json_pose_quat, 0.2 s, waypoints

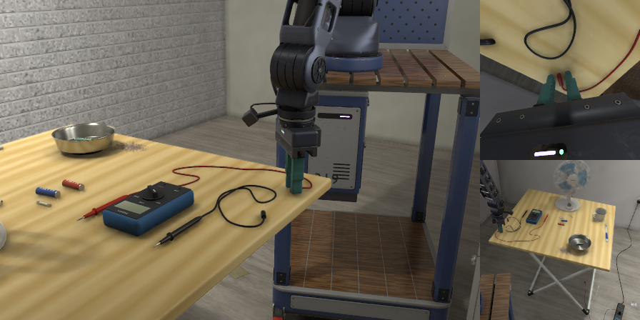R 779 -175 16, 0 0 -100, -92 -40 0, 21. Camera 1673 -101 387, -92 -18 -34, -19 98 -1
{"arm": {"position": [0.779, -0.175, 0.016], "rotation": [0.001, 0.835, -0.550, 0.000], "gripper": 0.021}}

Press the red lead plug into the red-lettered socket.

{"arm": {"gripper": 0.000}}
